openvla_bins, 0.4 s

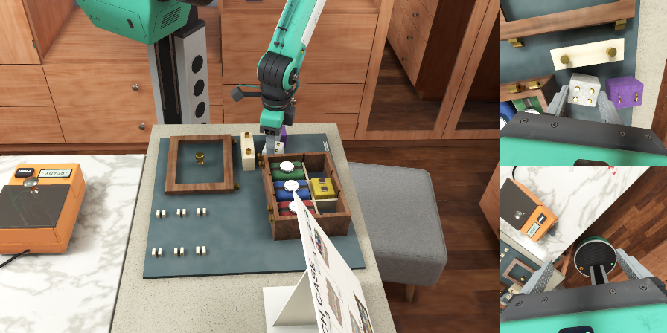R -582 -277 986, -1 75 66, -84 -36 40, 110. L 57 -54 1182, -1 75 66, 26 -64 73, 52. Base. Camera 796, 1 -75 -66

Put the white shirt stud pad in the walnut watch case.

128 128 128 128 128 128 255 129 118 119 128 128 128 93 128 128 128
